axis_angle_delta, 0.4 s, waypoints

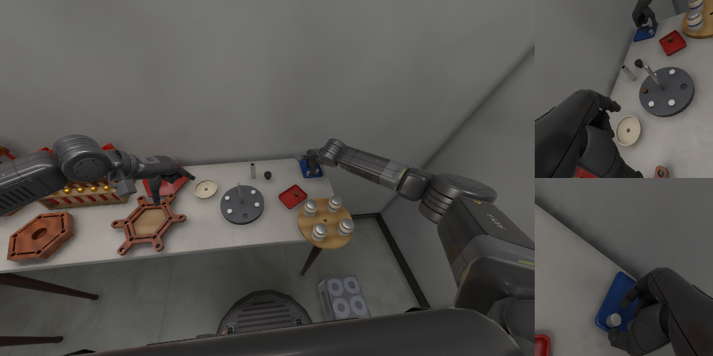R 597 -242 39, 0 0 -100, 100 0 0, 18, tips 15 23 124, 15 70 125, 7 43 74, -10 40 66, -21 39 59. L 422 225 203, 0 0 -100, -69 72 0, 72, tips 15 12 123, 15 -106 124, 6 -44 75, -10 -40 66, -22 -39 60. Base. Head -6 50. Camera 74 -7 653, 63 -6 -78, -10 -99 0

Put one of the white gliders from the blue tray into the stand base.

right position: 0.1 -0.1 -1.3; rotation: -0.46 -0.58 -0.67 0.2; gripper: 1.8; thumb: 0.0 0.0 0.0; index: 0.0 0.0 0.0; middle: 0.0 0.0 0.0; ring: 0.0 0.0 0.0; little: 0.0 0.0 0.0
left position: 0.0 0.0 0.0; gripper: 7.2; thumb: 0.0 0.0 0.0; index: 0.0 0.1 0.0; middle: 0.0 0.0 0.0; ring: 0.0 0.0 0.0; little: 0.0 0.0 0.0
base: 0.0 0.0 0.0
head: 0.1 -0.1
